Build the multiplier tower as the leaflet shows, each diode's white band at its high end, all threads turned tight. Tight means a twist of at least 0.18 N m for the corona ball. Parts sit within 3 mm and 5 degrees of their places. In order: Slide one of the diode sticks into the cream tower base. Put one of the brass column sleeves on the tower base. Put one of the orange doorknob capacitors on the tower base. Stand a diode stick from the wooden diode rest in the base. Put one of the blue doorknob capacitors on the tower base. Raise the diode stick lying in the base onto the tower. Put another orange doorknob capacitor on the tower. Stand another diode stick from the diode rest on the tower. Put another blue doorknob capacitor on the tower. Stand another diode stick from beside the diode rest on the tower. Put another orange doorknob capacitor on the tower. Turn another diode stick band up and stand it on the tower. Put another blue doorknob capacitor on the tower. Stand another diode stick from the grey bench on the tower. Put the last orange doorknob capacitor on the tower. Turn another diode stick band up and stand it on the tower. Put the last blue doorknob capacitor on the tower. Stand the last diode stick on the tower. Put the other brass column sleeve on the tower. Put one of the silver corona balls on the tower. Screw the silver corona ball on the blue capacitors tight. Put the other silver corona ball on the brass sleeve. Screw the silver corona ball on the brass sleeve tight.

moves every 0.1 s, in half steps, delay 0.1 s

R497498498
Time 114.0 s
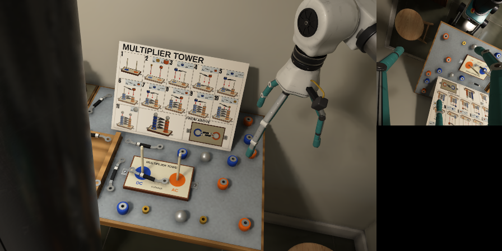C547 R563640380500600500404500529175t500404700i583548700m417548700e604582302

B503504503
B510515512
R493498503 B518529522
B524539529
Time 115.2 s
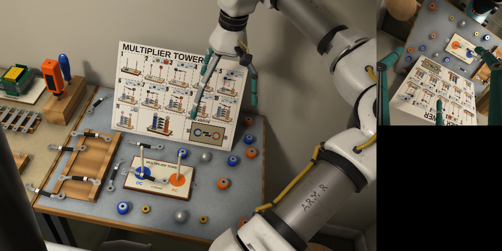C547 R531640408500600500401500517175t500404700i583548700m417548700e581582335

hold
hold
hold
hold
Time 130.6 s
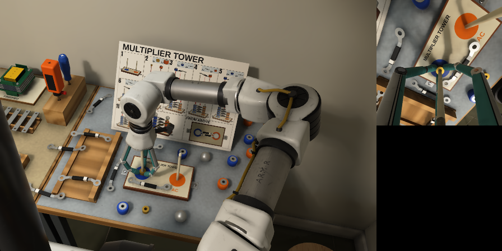C547 R482712397500600500483500401014t500488700i513508700m488507700e561611366

R498496499i501501500m499501500
R498484499t500498500i501501500m499501500
R498464499t500498500i502501500m498501500
R498430499501494498500t500494500i504502500m495503500
R498398499501488498500t500489500i509505500m491505500
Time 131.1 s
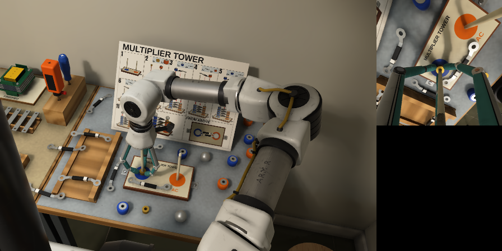C547 R482710397500600500483500401019t500485700i515509700m486508700e561610366

R497366498500480500500t500485500i512507500m488507500
R502348494500474500500t500484500i514508500m486508500e514434469
R520346485498468499500t500489500i509505500e529434457
R545358473498462499500i504502500
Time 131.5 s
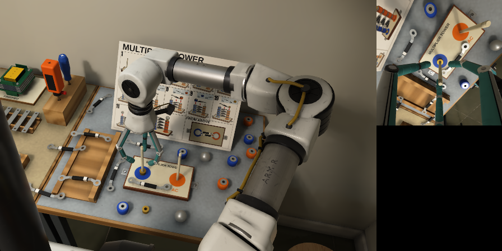C547 R483691397500600501492501400052t500468700i528517700m473516700e563602362

R579398455498458499500
R611444440500456500500
R631488429500454500500
R638514425500452500500e622540389
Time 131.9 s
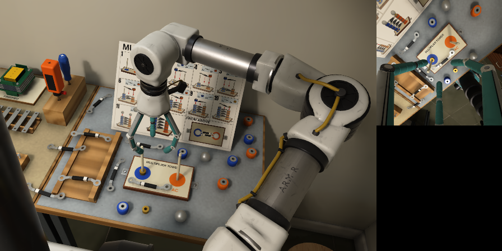C547 R493673392500600501514500401062t500463700i532519700m468519700e573596352

R641528425498450499500
R640534423498450499500
R640534423498450499500
R640536423498452499500
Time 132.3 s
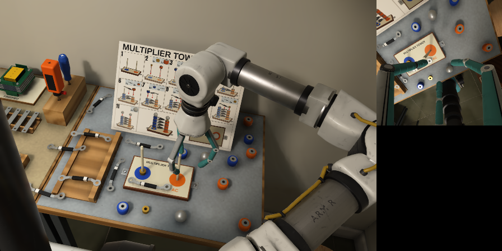C547 R516677380500600501540501409062t500463700i532519700m468519700e592603334

R640536423499454497500e581568339
R638540422499456497500e563568337
R630556427499458497500
R618576433498460499500
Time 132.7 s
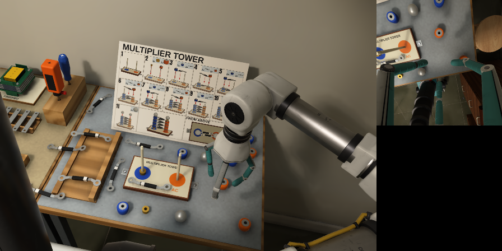C547 R539683368500600501563501422062t500463700i532519700m468519700e606614309

R591596448498466499500
R564606464498472499500
R535594478499480497500
R515570489501486498500
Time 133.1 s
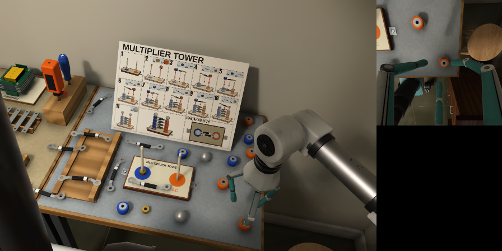C547 R556697359499600500577501436062t500463700i532519700m468519700e611625289

R505542493
hold
R498506499
hold
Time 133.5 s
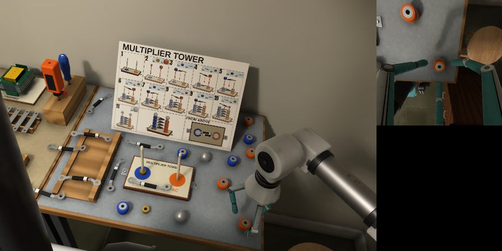C547 R558706357500600500580500441062t500463700i532519700m468519700e611627286

hold
hold
R498510499t500505500i495497500m505497500
R497522501
R498532499t500505500i495497500m505497500
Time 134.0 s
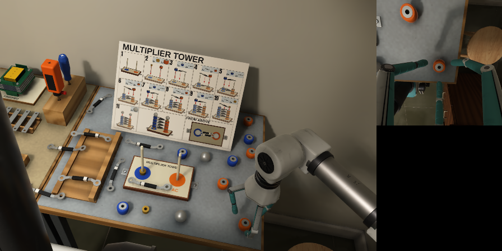C547 R558707358500600501580500441059t500464700i531518700m469518700e611628286

R498532499t500505500i495497500m505497500
R498528499t500505500i495497500m505497500
R498520499t500505500i495497500m505497500
Rt500505500i495497500m505497500
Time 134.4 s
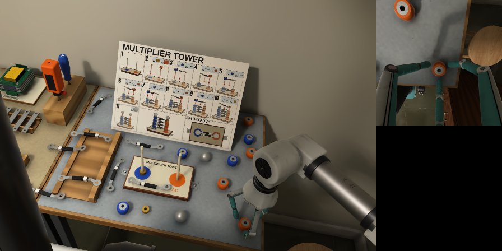C547 R559712358500600500580500441043t500472700i524514700m476514700e611628287

Rt500505500i495497500m505497500
Rt500505500i495497500m505497500
Rt500505500i495497500m501499500
Rt500501499i499499499m502499499
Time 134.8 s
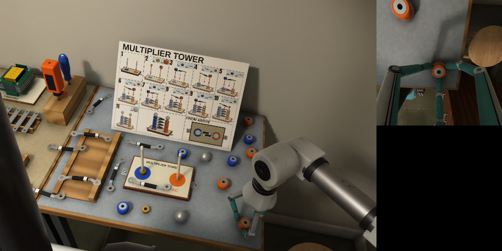C547 R559714358500600500580500441031t500478700i518511700m481511700e611629287

Rt500505498i494496497m508495497
Rt500508498i489493496m513492496
R496486499t500508498
R491468503i489494497m510494497
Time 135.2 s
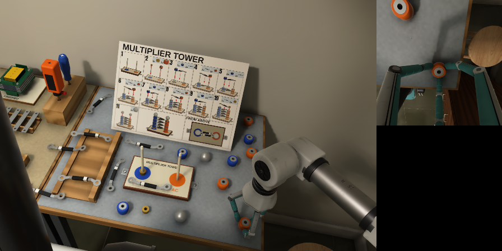C547 R559714358500600500580500441028t500479699i517510699m482510700e611629287

R473444515500492500500
R452426531500482500500e494464559
R427416550498466499500e487452593
R408410563500452500500m511494496e476440620
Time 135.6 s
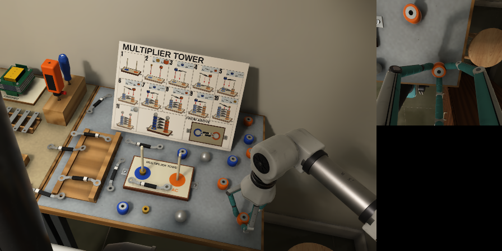C547 R555707360500600500583501444028t500479699i517510700m482510700e611626291

R397410570500440500500t500509498i487493496m513493496e468440628
R390412573500432500500t500511497i486492495m514492495
R388414571500428500500i485492495
R390414573502426501500
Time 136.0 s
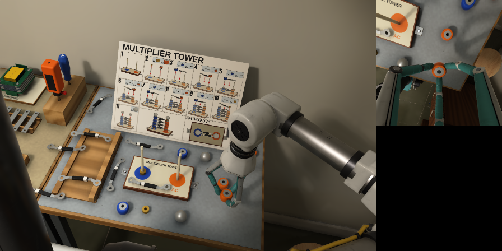C547 R541693371500600500596500470028t500479699i517510700m483510700e606616311

R390414573502428501500m515492495
R390414573502430501500e431452605
R394422570502440501500e427452596
R403434564500450500500
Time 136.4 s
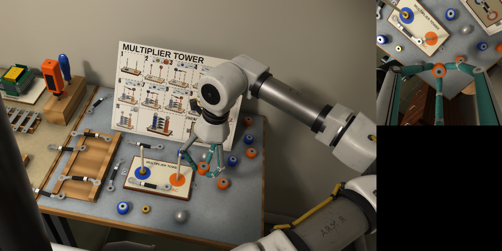C547 R523680383500600500599500510027t500480699i517510700m483510700e595608331

R428466545500464500500
R453496526502478501500
R478512511502488501500
R491510503
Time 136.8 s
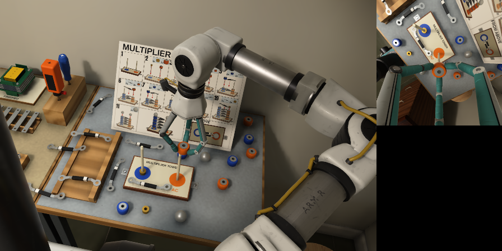C547 R511673392500600500594500533027t500480699i517510700m483510700e585603343

hold
R497502498
hold
hold
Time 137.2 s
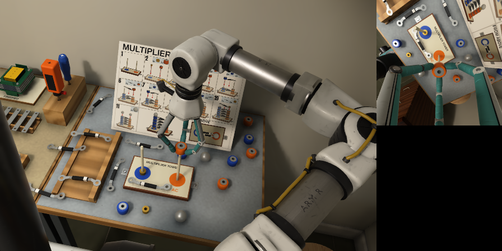C547 R510675392499600500593500535027t500480699i517510700m483510700e585603344

hold
R499504497
R499510497
R498514496
R498518496
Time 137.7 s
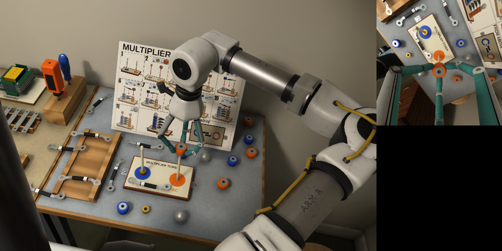C547 R510676392499600500594500535027t500480699i517510700m483510700e585604344

R497528498
R498542499
R498568499
R498594499e507544507
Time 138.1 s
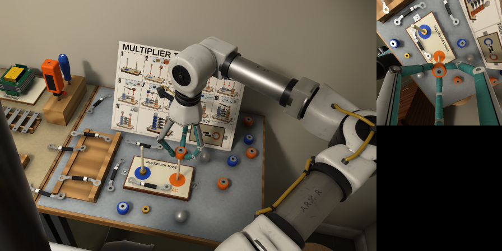C547 R510680392499600500594500535027t500480699i517510700m483510700e585606345

R497618498t500509497i486493495m513494496e505550511
R497630498t500507498i489495496m510495497e504556512
R498612496e503550509
R498586496
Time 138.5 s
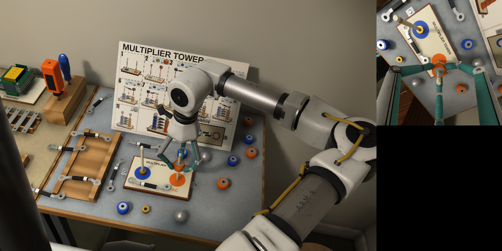C547 R510698392500600500594500535028t500479699i517510700m483510700e585613347

R499554497t500508498i487493496m512494496
R498534499t500507498i489494496m511495496
R498518499i488494496
Rm510495497
